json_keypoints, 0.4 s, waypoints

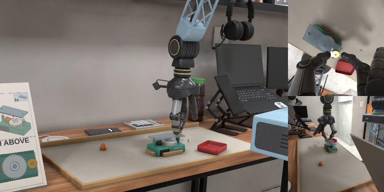R 607 -67 104, 0 0 -100, 41 -91 0, 31, tips 0 -28 176, 30 122 160, 0 26 178, -30 125 157. Base. Camera -203 962 422, 68 -71 -16, -72 -70 5
{"arm": {"points": [606.1, -66.9, 224.4, 596.1, -44.2, 104.2, 617.0, -90.5, 104.5], "thumb": [0.0, -28.3, 175.6], "index": [30.3, 121.7, 159.7], "middle": [0.0, 25.9, 177.6], "ring": [-30.3, 124.9, 156.7]}, "base": [0.0, 0.0, 0.000]}

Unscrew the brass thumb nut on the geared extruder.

{"arm": {"points": [605.8, -65.9, 223.9, 617.2, -44.4, 103.6, 594.7, -90.2, 104.2], "thumb": [0.0, -28.4, 175.5], "index": [30.3, 125.9, 155.5], "middle": [0.0, 25.5, 177.5], "ring": [-30.3, 124.4, 157.3]}, "base": [0.1, 0.0, 0.000]}
